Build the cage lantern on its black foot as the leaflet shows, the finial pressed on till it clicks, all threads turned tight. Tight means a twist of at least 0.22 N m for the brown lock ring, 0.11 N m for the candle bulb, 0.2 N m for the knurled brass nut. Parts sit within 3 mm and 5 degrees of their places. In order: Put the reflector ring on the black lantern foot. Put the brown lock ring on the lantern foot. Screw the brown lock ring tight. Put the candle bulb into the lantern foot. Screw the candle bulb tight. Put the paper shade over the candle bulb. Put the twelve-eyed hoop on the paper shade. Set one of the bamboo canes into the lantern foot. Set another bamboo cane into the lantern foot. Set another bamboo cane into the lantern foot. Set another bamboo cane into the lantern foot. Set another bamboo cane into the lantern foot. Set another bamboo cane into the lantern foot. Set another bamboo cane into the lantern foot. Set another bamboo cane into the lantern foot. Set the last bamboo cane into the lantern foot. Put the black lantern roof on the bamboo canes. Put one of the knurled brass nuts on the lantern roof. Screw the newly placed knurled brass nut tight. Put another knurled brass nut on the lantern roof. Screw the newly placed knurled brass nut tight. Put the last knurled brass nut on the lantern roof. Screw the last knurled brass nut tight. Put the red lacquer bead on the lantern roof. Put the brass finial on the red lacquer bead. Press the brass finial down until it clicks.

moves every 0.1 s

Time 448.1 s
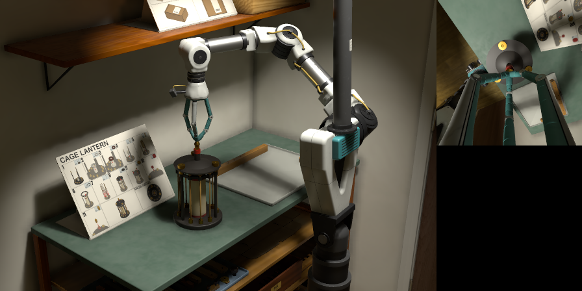C522 R482696743500600500516500599000t500497699i504502699m496502700e560623787

hold
hold
Rt500504498i492495496m508495496
Rt500496499i501500498m500500498
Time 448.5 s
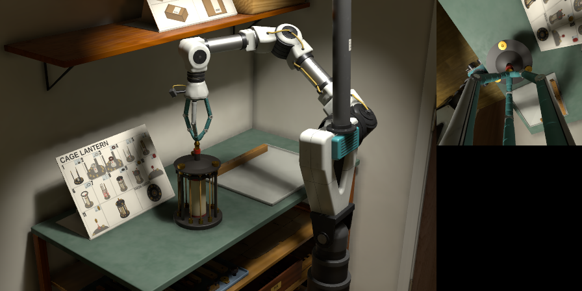C522 R482696743500600500516500599000t500497699i504502700m496503700e560623787

Rt500487501i510506500m490505500
R500501498t500484502i513508501m487507501
Ri512507501m487507501
Ri505503500m494503500
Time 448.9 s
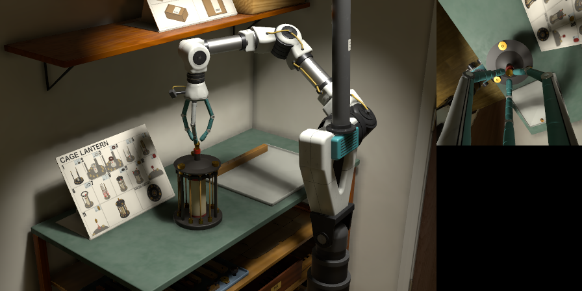C522 R482696743500600500516500599024t500481700i516510700m484509700e560623787

Rm499501500
hold
R501502498
R501507498
R501511498
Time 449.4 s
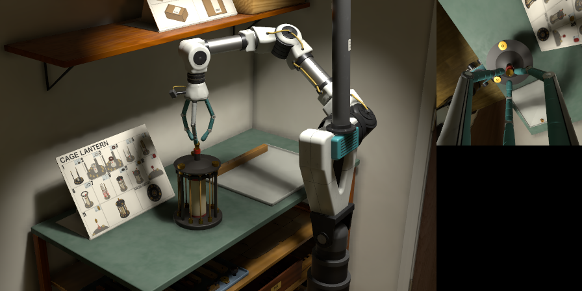C522 R482697743500600500516500599027t500481700i517510699m483510700e560623787

R500512499
R500511499
R500508499
R500505498
